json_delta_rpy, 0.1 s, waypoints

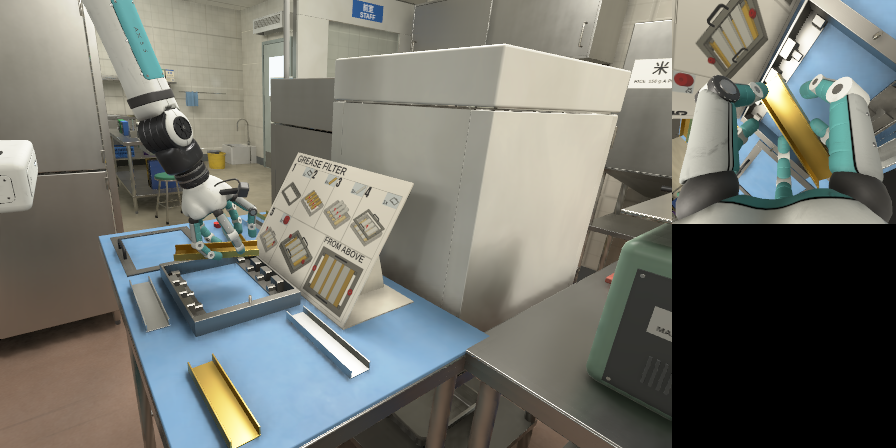R 483 -129 112, 44 0 -90, -84 36 -41, 71, tips 0 -42 147, 41 -13 147, 26 35 147, -26 35 147, -41 -13 147. Base. Camera 221 -859 408, 56 77 -32, 82 -58 4

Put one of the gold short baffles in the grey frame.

{"arm": {"position": {"x": 7.5, "y": 69.3, "z": -26.0}, "rotation": {"roll": 2.0, "pitch": -3.6, "yaw": 16.9}, "grip": 0.35, "index": {"index_x": 0.0, "index_y": -0.1, "index_z": 0.1}, "middle": {"middle_x": -4.7, "middle_y": -1.7, "middle_z": -0.8}, "ring": {"ring_x": 5.6, "ring_y": -1.2, "ring_z": -0.9}, "little": {"little_x": 0.0, "little_y": 0.0, "little_z": 0.1}}, "base": {"forward": -0.2, "left": -0.2, "turn_left": 0.0}}
